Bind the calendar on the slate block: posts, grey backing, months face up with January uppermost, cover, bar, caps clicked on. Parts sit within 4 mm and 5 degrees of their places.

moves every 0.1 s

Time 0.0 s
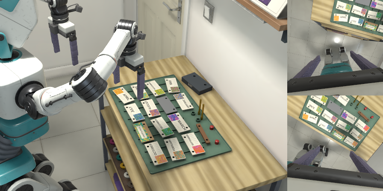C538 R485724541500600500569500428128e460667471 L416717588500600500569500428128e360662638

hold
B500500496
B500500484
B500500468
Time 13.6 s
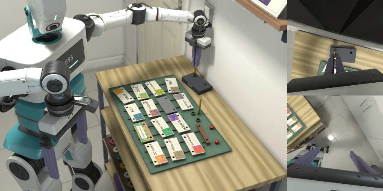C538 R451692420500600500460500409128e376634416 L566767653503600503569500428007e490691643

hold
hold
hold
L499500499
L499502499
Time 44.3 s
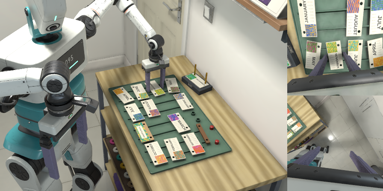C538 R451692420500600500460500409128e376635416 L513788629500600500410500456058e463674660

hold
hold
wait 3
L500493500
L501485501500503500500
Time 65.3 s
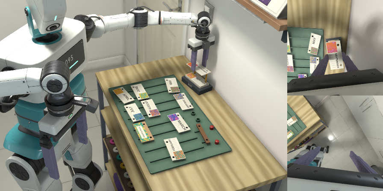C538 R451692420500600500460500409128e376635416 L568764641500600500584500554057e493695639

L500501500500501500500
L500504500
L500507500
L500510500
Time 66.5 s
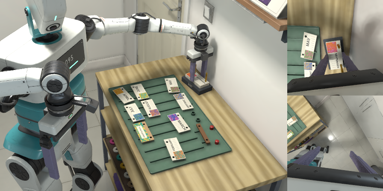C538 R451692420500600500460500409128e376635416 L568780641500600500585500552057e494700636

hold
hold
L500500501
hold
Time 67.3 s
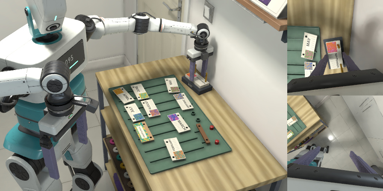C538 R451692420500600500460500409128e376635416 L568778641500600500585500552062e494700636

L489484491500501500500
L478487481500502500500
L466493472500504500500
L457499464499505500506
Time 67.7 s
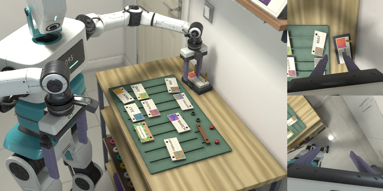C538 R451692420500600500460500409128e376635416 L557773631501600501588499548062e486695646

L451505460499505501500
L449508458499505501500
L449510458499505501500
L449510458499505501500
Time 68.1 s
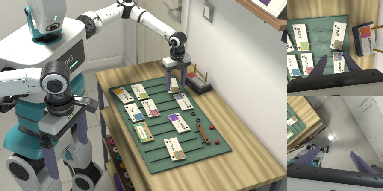C538 R451692420500600500460500409128e376635416 L535777613501600501591499541068e476688654

L449511458499505501500
L450511459499506501500
L454511462499505501500
L459510465499504501500
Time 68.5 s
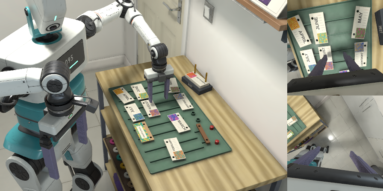C538 R450692420500600500460500409128e376635416 L514781596501600500594499534068e475688655

L470507474499503501500
L481504485500502501500
L491502493
L497500497500501500500
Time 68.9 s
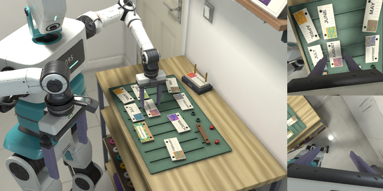C538 R451692420500600500460500409128e376635416 L507783590500600500595500532068e476691653

hold
hold
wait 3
L501500500
hold
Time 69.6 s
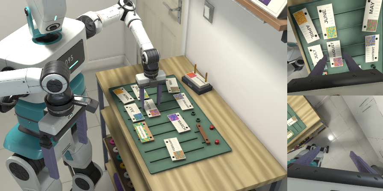C538 R451692420500600500460500409128e376635416 L507783590500600500595500531068e476691653

hold
L500505500
L500510500
L500511500
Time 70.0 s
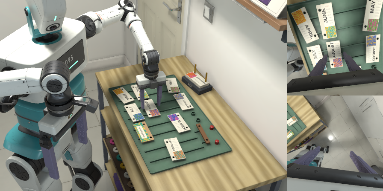C538 R451692420500600500460500409128e376635416 L508785590500600500595500531068e476692653

L500510500
L500507500
hold
hold
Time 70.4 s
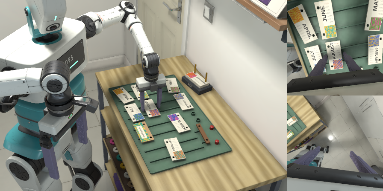C538 R451692420500600500460500409128e376635416 L508788589500600500595500531068e477693653

L499500500499499500484
hold
L500500500500500500500
hold
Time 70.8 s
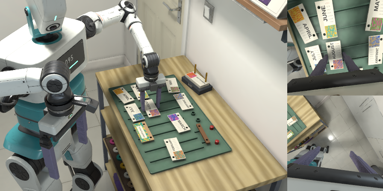C538 R451692420500600500460500409128e376635416 L507788589500600499595500532058e477693653

hold
hold
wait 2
L500494500
L501487501500499500500
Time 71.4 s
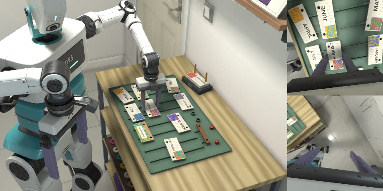C538 R451692420500600500460500409128e376635416 L507787589500600500595500532057e477693653

L506483505500491500500
L511482509500481501500
L518483516500471501500
L524484520500463500500
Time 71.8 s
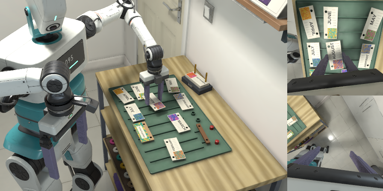C538 R451692420500600500460500409128e376635416 L512779594500600500583501556057e475688655

L526486521500459500500
L526487521500459500500
L526488522501459500500
L527489522501459499500
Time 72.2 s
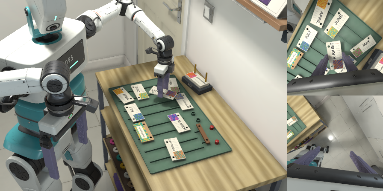C538 R451692420500600500460500409128e376635416 L524773603499600500534501594057e474685655

L526491522500459499500
L526491522500458500500
L526491522501458500500
L526491521501459500500
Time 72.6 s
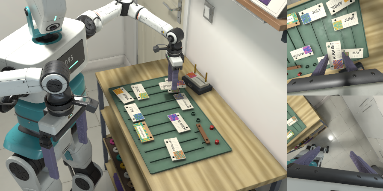C538 R451692420500600500460500409128e376635416 L535769613500600500472500596057e475686655

L526492522500459499500
L526493522500458499500
L527493522501458500500e511505493
L526494522501459500500e513505491
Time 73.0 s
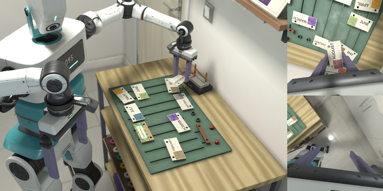C538 R450692420500600500460500409128e376635416 L546766623500600500420500560057e478689652

L527493522500459499500e512508491
L526495522500459499500
L526496522501458500500
L526496521501459500500
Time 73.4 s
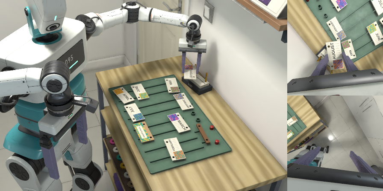C538 R450692420500600500460500409128e376635416 L558764632500600500400500501057e484693647

L524498520501461500500
L522500518501465499500
L516502513501475499500
L510504508500486499500
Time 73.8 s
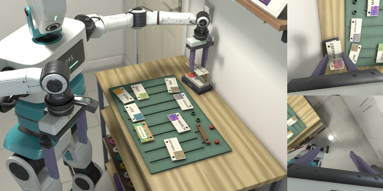C538 R451692420500600500460500409128e376635416 L567763640500600500412500452057e492696640

L504503504500494500500
hold
L500500500
hold
L500501500500500500500
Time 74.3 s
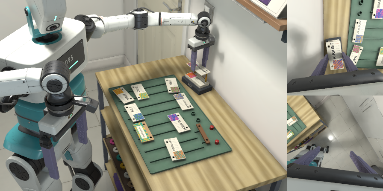C538 R451692420500600500460500409128e376635416 L568764641500600500415500447057e493696639

L500503499
L500507499500499500500
L500510499
L500513500
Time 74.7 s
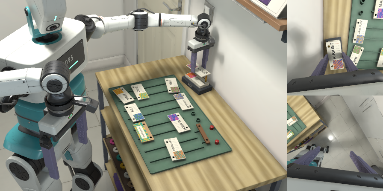C538 R451692420500600500460500409128e376635416 L568767641500600500415500447057e493697638

L500520500
L500526500
L501523500
L500516500
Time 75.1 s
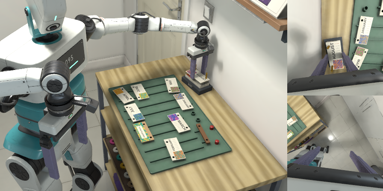C538 R451692420500600500460500409128e376635416 L568777641500600500415500447057e494700636

L500509500
L500504500500500499511
hold
L500500500500500500500
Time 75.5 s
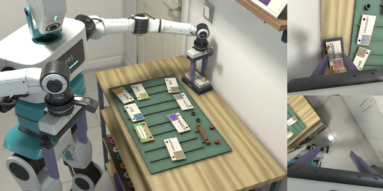C538 R451692420500600500460500409128e376635416 L568779641501600500415501447057e493701636

hold
hold
hold
hold
hold
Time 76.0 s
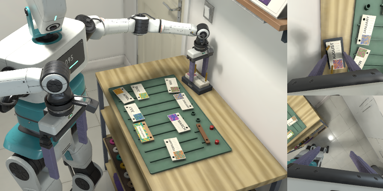C538 R451692420500600500460500409128e376635416 L568779641500600500415500447068e493701636

L500494500
L499488499500501500500
L493486496500508500500
L486487490500517500500
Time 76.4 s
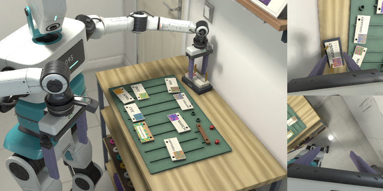C538 R451692420500600500460500409128e376635416 L566774639500600500411500454068e492700639

L477491484500527500500
L470496478500535500500
L466500475500540501500
L465501474500542501500
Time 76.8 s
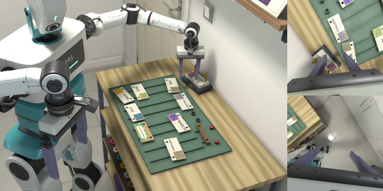C538 R450692420500600500460500409128e376635416 L553773629501600501400500507068e482694649

L465503474499542501500
L464504474499541501500
L464505475499541501500
L465505475500542501500
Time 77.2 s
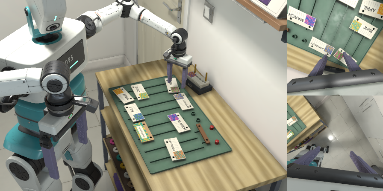C538 R451692420500600500460500409128e376635416 L537774618500600501423500564068e475688654

L465505474500542500500
L465506474499541500500
L465506475499541501500
L465506474500541501500
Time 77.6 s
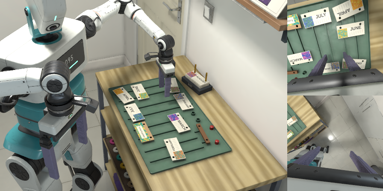C538 R450692420500600500460500409128e376635416 L522777607501600500477500597068e472683656

L465506474500541501500
L465506475500541501500
L465507475500541500500
L465507474499541500500
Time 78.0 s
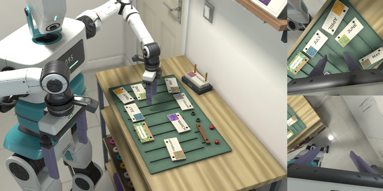C538 R451692420500600500460500409128e376635416 L507780595501600500539499592068e472684656

L465506474499541501500
L465506475500541501500
L469506477500537500500
L473505480500532500500
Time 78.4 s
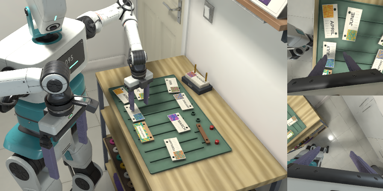C538 R451692420500600500460500409128e376635416 L492782585501600500583499555068e474690654

L480503486500523501500
L488501492500514501500
L495501496500506500500
hold
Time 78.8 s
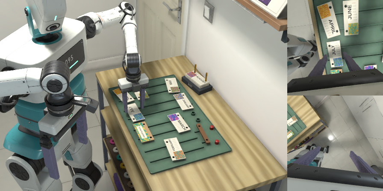C538 R451692420500600500460500409128e376635416 L488783581500600500592500538068e476695653

L500500500
hold
hold
L500504500e502499499
L501509499
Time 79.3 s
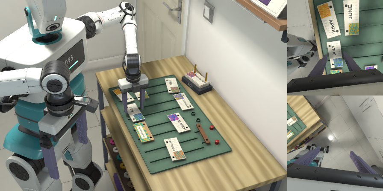C538 R451692420500600500460500409128e376635416 L488784581500600500592500539068e476695653

L501511499
L499510500500500501500
L500506500
hold
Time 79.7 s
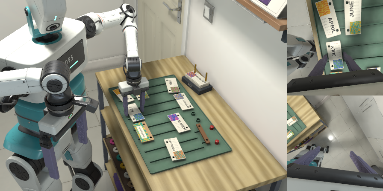C538 R451692420500600500460500409128e376635416 L488788581500600500592500539068e477697652

L500501500
L500500500500500500484
L500500500
hold
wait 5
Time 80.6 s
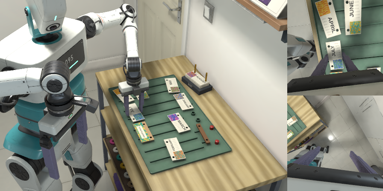C538 R451692420500600500460500409128e376635416 L488788581499600500592500539057e477697652

hold
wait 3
L500494500
L501488501500499500500
L507484505500492500500
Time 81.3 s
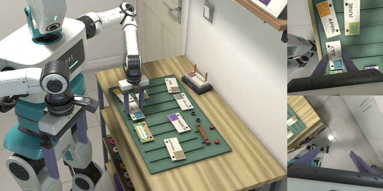C538 R451692420500600500460500409128e376635416 L488784581500600500591500541057e477696652

L514483511500483500500
L523483517500473500500
L531484522500465500500
L534485525500461500500
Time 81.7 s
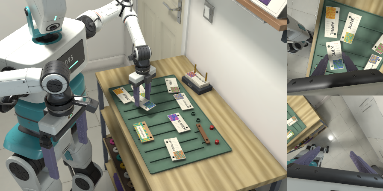C538 R451692420500600500460500409128e376635416 L499777590499600500565501576057e473687655

L535486525500459499500
L535488526500459499500
L535489526501459500500
L535490526501459500500
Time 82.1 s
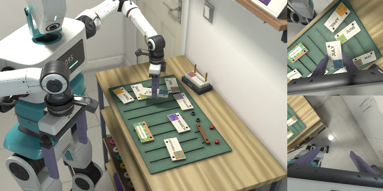C538 R450692420500600500460500409128e376635416 L515772601500600500507500600057e470681657

L535491525500459500500
L535491525500459499500
L535491526501459499500
L535492526501459500500
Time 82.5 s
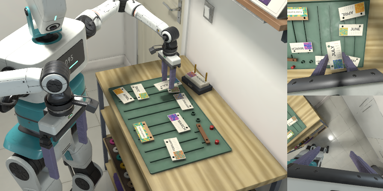C538 R450692420500600500460500409128e376635416 L530768613500600500447500585057e471682657

L535492526500458500500
L535493525500458499500
L536493526501459499500
L536494526501459500500
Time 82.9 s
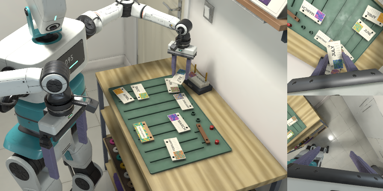C538 R450692420500600500460500409128e376635416 L546764624500600499407500536057e476687654

L535495525501459500500e519514486
L535496526501459499500
L535496526501459499500
L532499523501463500500
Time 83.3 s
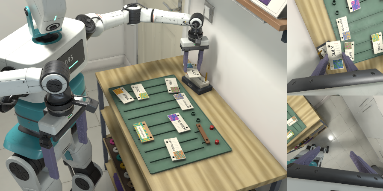C538 R450692420500600500460500409128e376635416 L560763635499600499403499475057e485694647

L528500520501468499500
L520502514501477499500
L511504509501487499500
L505503504501495499500
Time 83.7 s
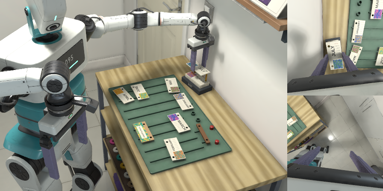C538 R451692420500600500460500409128e376635416 L568764641500600500415500448057e492696639

L502501502
L501500500501500500500
hold
L500500500500500500500
